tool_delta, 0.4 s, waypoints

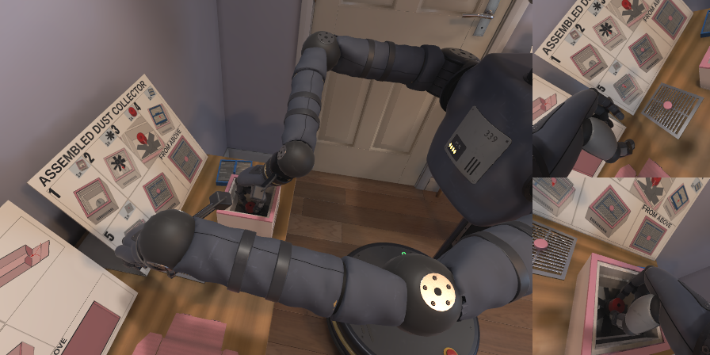R -20 588 507, 1 100 -1, -81 1 59, 9, tips 16 31 124, 16 65 125, 6 44 64, -10 41 57, -21 41 52. L -177 516 299, 0 100 0, 76 0 -65, 23, tips 15 -21 124, 15 -73 125, 7 -44 74, -10 -40 66, -22 -39 59. Camera 1383, 2 69 72, 100 -3 0

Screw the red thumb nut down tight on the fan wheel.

R499500500499500541491t500501499i500498500m500500499r499500499l500500499 L501500500500500500499t500500500i500501500m500500500r500500500l501500500
